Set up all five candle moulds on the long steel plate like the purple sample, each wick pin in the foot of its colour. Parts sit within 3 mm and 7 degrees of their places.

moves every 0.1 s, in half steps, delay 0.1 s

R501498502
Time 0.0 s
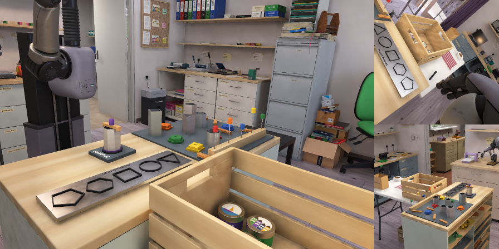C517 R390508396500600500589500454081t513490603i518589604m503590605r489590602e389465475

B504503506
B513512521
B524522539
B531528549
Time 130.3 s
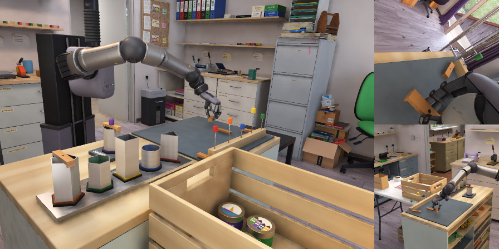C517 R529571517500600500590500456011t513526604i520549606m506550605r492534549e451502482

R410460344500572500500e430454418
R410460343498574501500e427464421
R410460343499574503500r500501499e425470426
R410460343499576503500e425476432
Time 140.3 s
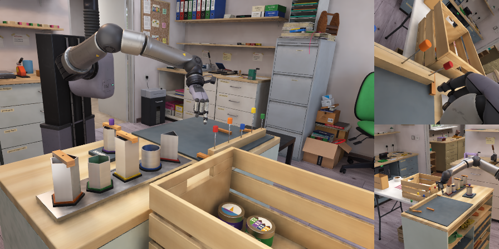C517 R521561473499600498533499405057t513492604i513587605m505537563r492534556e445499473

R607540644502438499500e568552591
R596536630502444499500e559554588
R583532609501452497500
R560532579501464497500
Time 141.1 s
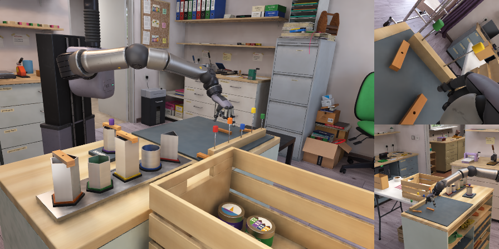C517 R544573503500600500571500430057t513492604i513587605m505537563r492534556e458512493

hold
hold
hold
R498506501
R498516501
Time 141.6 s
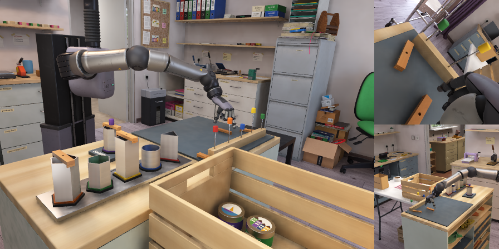C517 R544574504500600500572500430057t513492604i513587605m505537563r492534556e458513493

R498526501
R498530501
R498524501
R498518501t500506501i500496501
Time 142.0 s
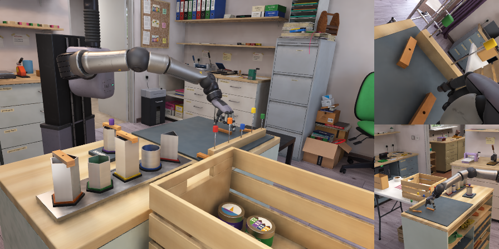C517 R544578504500600500572500430057t513492604i513587605m505537563r492534556e458515493

R498510501t500513501i500488501
R498506501t500512500i500488500
Rt500503500i500498500m500500499r500500499
R499502503t500506501i500495502m500500497r500500498
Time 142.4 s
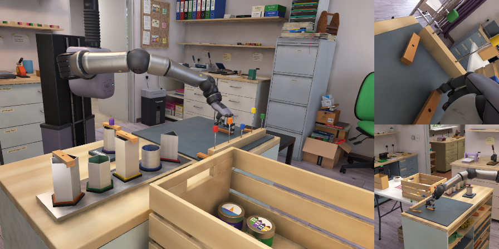C517 R544580503500600500572500430046t513499604i513579605m505537563r492534556e458516493

Rt500510502i500491503r500500497
Ri500490502m500500497
Rt501510501i501488501m500500497r500500498
R498500501r500500498
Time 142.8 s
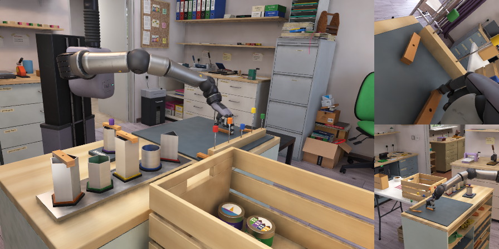C517 R544581504500600500572500430046t512500605i513579607m505537559r492534552e458516494

R498498501t501511500i501490500m500500497r500500498
R498486501r500500498
R494472496
R483460480t500511501m500500498r500500498e484472465
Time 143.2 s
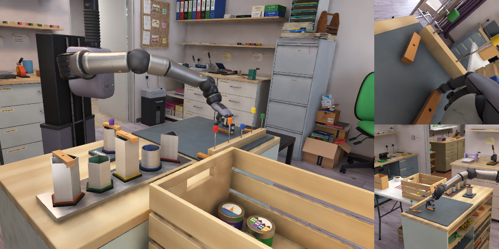C517 R544580503500600500572500430045t513500605i513579606m505537556r492534550e458515493

R466454456
R443452424
R423450395500498500500i500490501m500501498r500501498
R407448373e411440374
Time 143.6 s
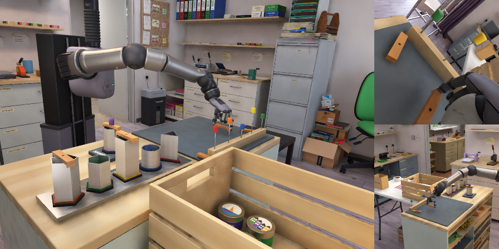C517 R539573496500600500572500430045t513500605i513579606m505537554r492534549e452507481

R397448361e394448373
R393446356e384462379
R393446356r499501500e373470391
R393446356499498503500e368482403
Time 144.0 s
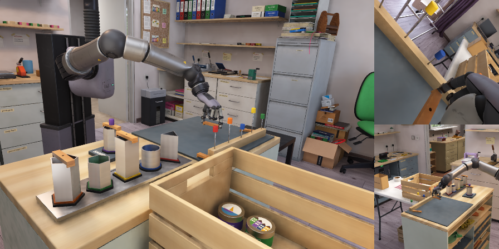C517 R523565474501600500572500431046t513500605i513579606m505538553r492535547e435500462

R393446356e364492415
R393448356e363504425
R394448358500498500500e367516437
R402454370e378524450
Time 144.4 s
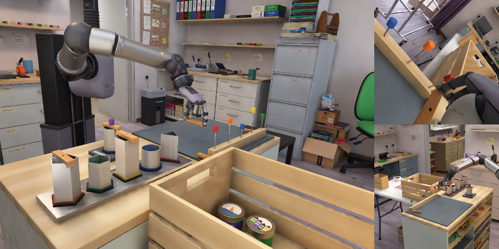C517 R507557450500600500573500432046t513500605i513579606m505538553r491536547e414499449

R413466386
R435494414
R458518442
R477528470
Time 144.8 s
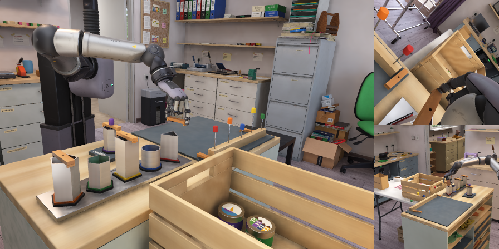C517 R494553433500600500573500432046t513500605i513579606m505538553r491536547e400504444

R490526489
R497520497
R498514501
R499510503
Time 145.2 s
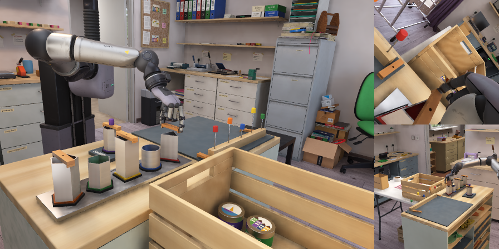C517 R492557430500600500573500432046t513500605i513579606m505538553r491536547e399505443

hold
hold
hold
R501498502
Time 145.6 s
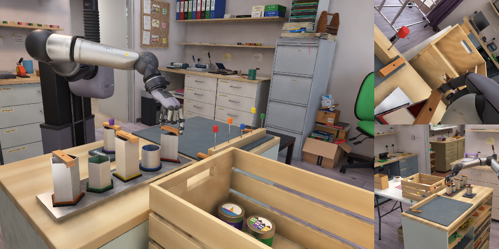C517 R492558430500600500573500432046t513500605i513579606m505538553r491536547e399505443

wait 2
R499500503
R499502503501498502500
hold
R499502503
R501504502
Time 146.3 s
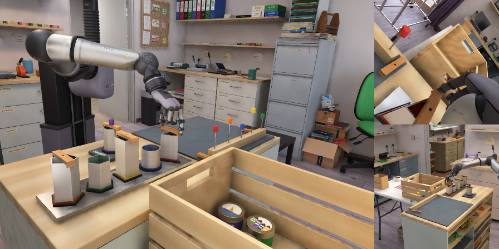C517 R492559430499600501574501432046t513500605i513579606m505538553r491536547e400505443

R501506502
R501508502
R499508503t499508501i500492501
R499506503t500503500i500497500
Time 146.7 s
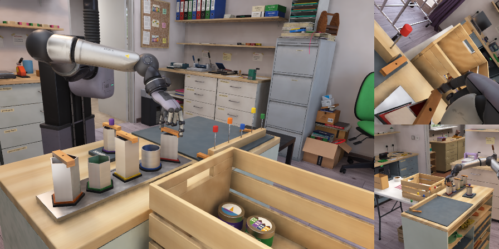C517 R492560430499600500574501433046t513500605i513579606m505538553r491536547e400506443

R499504503t500501500i500499500
Ri500499500
hold
hold
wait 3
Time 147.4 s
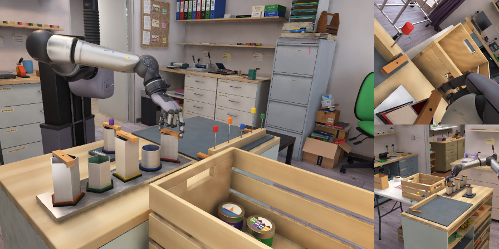C517 R492561430499600501574501433048t513499605i513580606m505538553r491536547e400506443

Ri500497501
R501498504t501503501
hold
Ri500496500
R501500502t500502500i500497500m500499509r501498508
Rt499507500i500494501m500499508r501498507
Ri500494501m500500503r500499502
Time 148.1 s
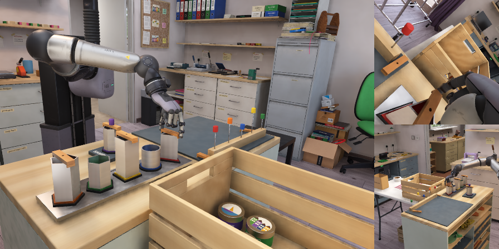C517 R492561430499600501574501433046t513499605i513580606m505536559r492534553e400506443

Rt500502500i500498500m500501496r499501496
R499496503t501498501i500501500m500500495
Rt501497501i500502500m500500496r500501497
R499492503t501497500i500504500r500501498
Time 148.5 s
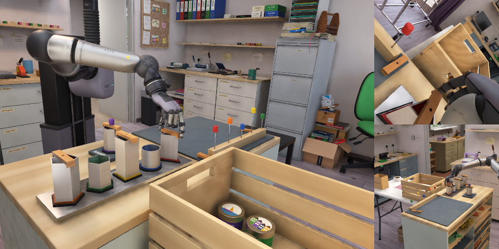C517 R492561430499600501574501433050t513497605i513581605m505537555r491535549e400506443

R501482502t500497499
R503470501i500503499m500500503r500499503
R514452504501500497500t499497499m500500505r500499504
R529444505503500497500m500499506r501499505
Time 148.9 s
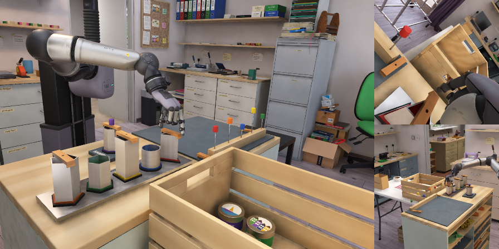C517 R493557430499600501574501433054t513494604i513585605m505537557r491535550e400504443

R562458509506500494500m500500505r501499504
R595486513509498491500t500499500i500501500r500499503e579490522
R619524515513498487500t500499500m500500502r500500502e602506527
R628558516514498485500e611526530
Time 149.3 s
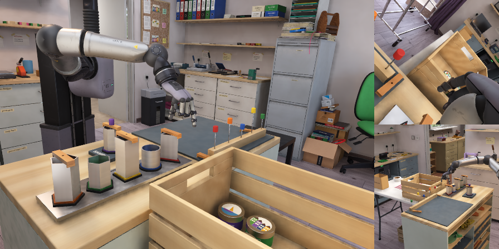C517 R507554432504600506574501433057t513492604i513587605m505537562r492534555e410502446

R608586513512500485500r500500501e597540527
R578602512509500489500
R545596508506500492500
R521578506
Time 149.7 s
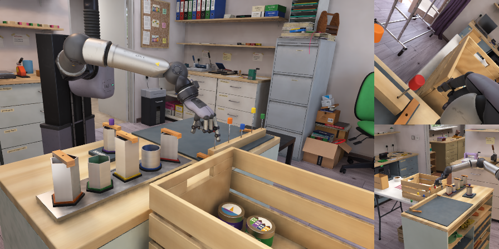C517 R520569433510599512574501433057t513492604i513586605m505536562r492534555e424508450

R507550502
R501530502
hold
R499506503
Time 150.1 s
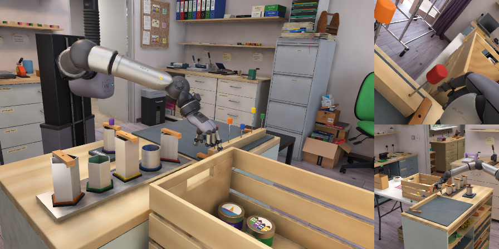C517 R521574433510599512574500433057t513492604i513586605m505536562r492534555e426511451

hold
hold
hold
R499506503
R499514503
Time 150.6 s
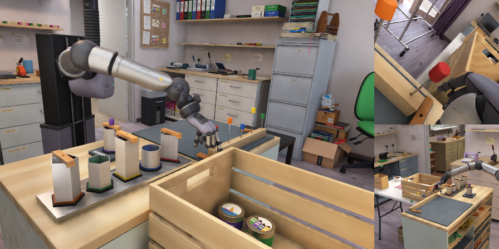C517 R521575433510599512574500433057t513492604i513586605m505536562r492534555e426511451

R499524503
R499528503
R499526503
R498518501t500505501i500494501
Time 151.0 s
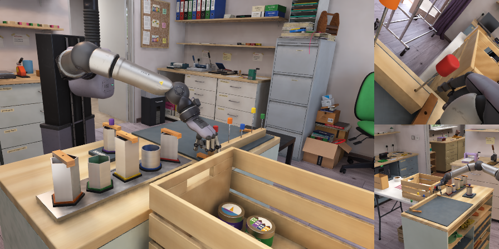C517 R521579433510599512575500433057t513492604i513586605m505536562r492534555e427512451

R499510503t500513501i500487501
R499506503t500511501i500490501
Rt500502500i500498500r500500499
Rt500506501i500494501m500500498r500500498
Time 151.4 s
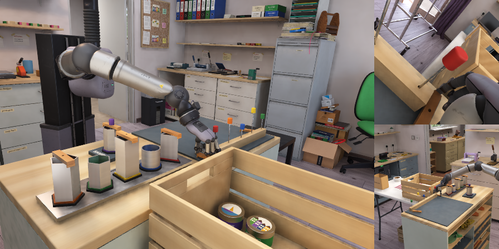C517 R521581433511599512574500433047t513498605i512579605m505536562r492534555e427513451

Rt500509502i500490502m500500497r500500497
hold
Rt500511501i501489501m500500497r500500498
Rt500511500r500500498
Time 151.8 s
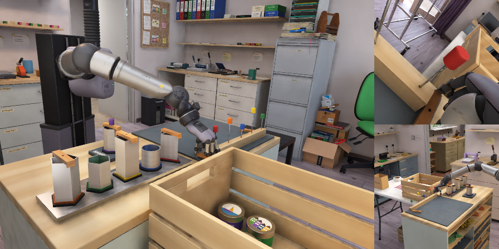C517 R521581433511599512574500433046t513499606i512578606m505536559r492534552e427513451

R500496500m500500497r500500498
R500484500r500500498
R501466502
R499430503m500500498r500501498e486478496
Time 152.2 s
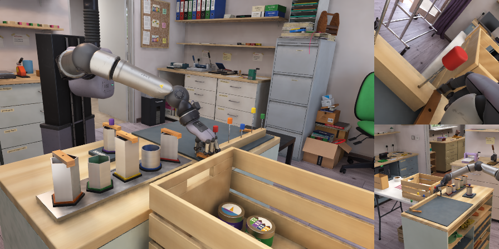C517 R521579433510599512574500433046t512499605i513578606m505536556r492534550e427512451

R496396501e477466495
R482362491e463456491
R464342480t501511501m500501498r500501498e449450487
R431348458e423456477
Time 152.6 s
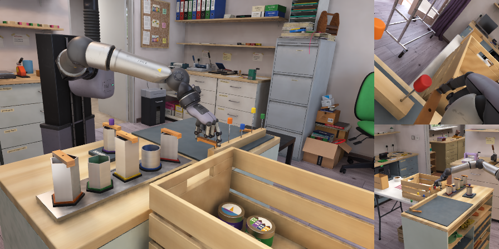C517 R518558431511599512574500433046t513499605i513578606m505537553r492535548e422506450

R399368437e403470469
R371404417e380496462
R353434406500502500500e372518463
R344456400e371536467
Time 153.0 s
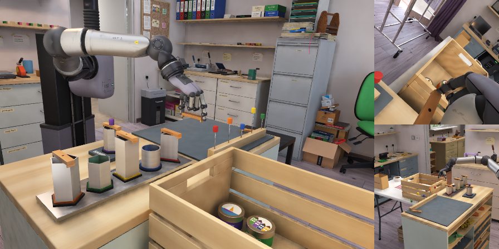C517 R498542418511599511574499433046t513499605i513578606m505537553r492536547e405504444

R342466399e378548475
R342470399
R341476397
R344494398
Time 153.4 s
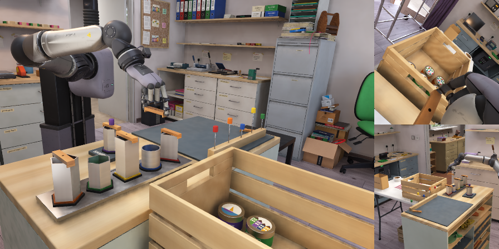C517 R474538401511599511574499433046t513499605i513578606m505537553r492536547e386512441

R352520404
R379564422
R409598442501502502500
R444610466
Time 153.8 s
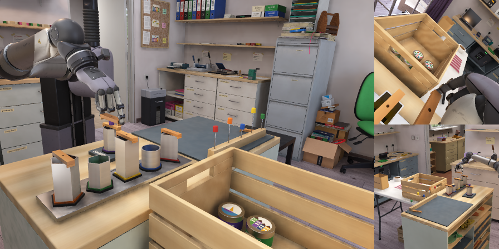C517 R456545389511599512574500433046t513499605i513578606m505537553r492536547e375522441

R471600482
R488572496
R496546501
R501526502
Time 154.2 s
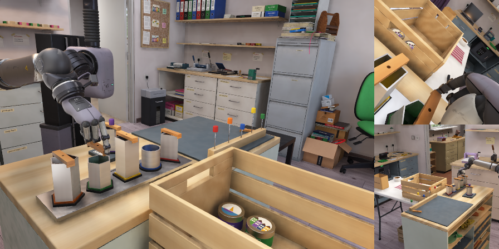C517 R453559387511599512573500432046t513499605i513578606m505537553r492536547e372527442

R501518502
hold
hold
hold
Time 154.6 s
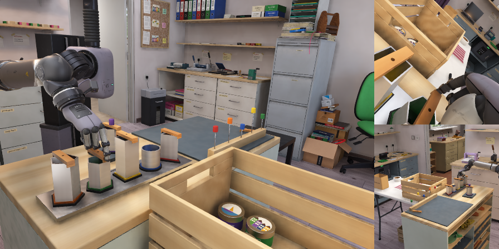C517 R453561387511599512573500432046t513499605i513578606m505537553r492536547e372527442

hold
R501500502498500501500
R501502502
R501502502496500499500
R501502502
R501504502
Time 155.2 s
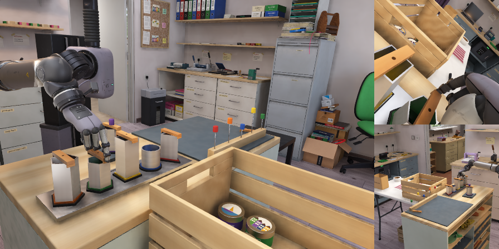C517 R453562387511599511573499432046t513499605i513578606m505537553r492536547e371528443

R501506504
R501508504
R501508502t501511501i499491500r500501500
R501506502
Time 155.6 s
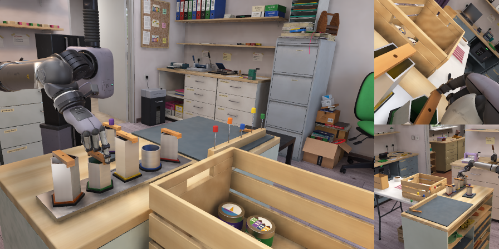C517 R453563387511599510573499432046t513499605i513578606m505537553r492536547e371528443

R501504502t501510501i500492500
Rt501507501i501494501
Rt500505501i501496501m500500501r500500501
Rt500503501i501497501m500500502r500499502
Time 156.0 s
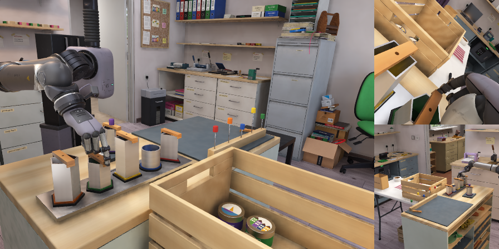C517 R453564387511599510573499432047t513499605i512579606m505537553r492536547e371528443

Ri500497500m500500503
Rt500507501i500492501r500499502
Rt500511501i500489501m500500499r499500500
Rt500508501i500492501m500500499r500500499
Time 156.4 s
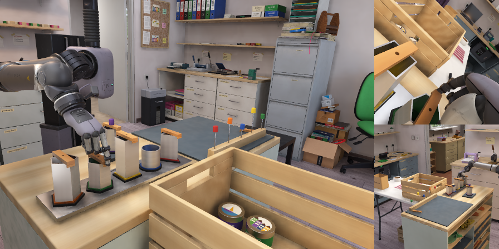C517 R453564387511599510573499432046t513499605i512579606m505537554r491535548e371528443

R501498502t500502500i500498500r500500499
Rt500499500i500501500m500500501
R501496502t500497500i500503500
R501492502t500496500i500504500
R501482502i500503500
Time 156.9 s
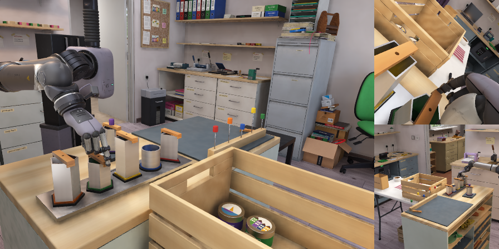C517 R453563387511599510573499432052t513495605i512583605m505537555r491535548e371528443

R501466504i501504499m500499503r500499503
R506438506t500498499m500499504r500499505
R515412512t499503500i500497500m500499506r500499507
R538396532498496501500t499511500i500490500
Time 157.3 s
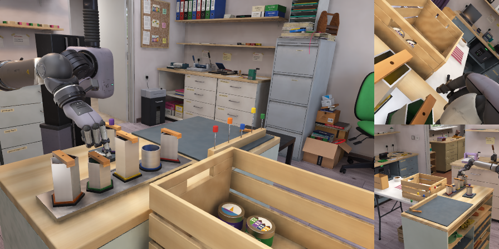C517 R454554387511599510573499432050t513496605i513581606m505536561r491534554e372526442

R566398552496492501500t500512500
R598422579496488501500t500510500
R623452596494486502500t500510500i500494499
R637480608494484502500t500510500i500490500
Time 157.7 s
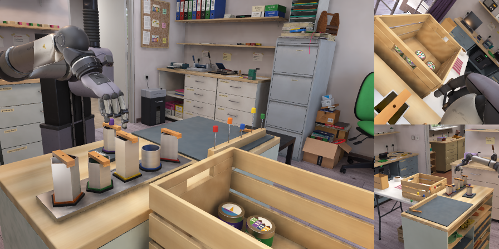C517 R469542399510599508577497437031t513510605i513570606m505536562r491534556e379518441

R645496614494482502500t500509500i500489500
R646504616494482502500t500501500i500496500
R646506616494482502500t500504499i500495499r500500499e610442514
R646506616494482502500t500502500i500496500r501500500e617450522
